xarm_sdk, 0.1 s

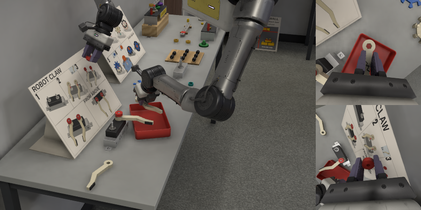R 468 -176 291, 53 7 -84, 48 -84 24, 28. L 279 -112 91, 1 -55 -84, -100 -1 0, 16. Base. Camera 908 1225 898, -40 -77 -49, -89 46 1
right.set_servo_cartesian([467.9, -176.5, 290.5, 164.3, -28.9, 37.6])
right.set_gripper_position(253)
left.set_servo_cartesian([278.6, -111.8, 91.2, -179.8, -33.1, -89.5])
left.set_gripper_position(146)
base.move(0.0, 0.0, 0.0)

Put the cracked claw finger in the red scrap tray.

right.set_servo_cartesian([467.9, -176.4, 290.5, 164.3, -28.9, 37.6])
right.set_gripper_position(0)
left.set_servo_cartesian([278.6, -111.8, 69.3, -179.8, -33.1, -89.5])
left.set_gripper_position(0)
base.move(0.0, -0.1, 0.0)
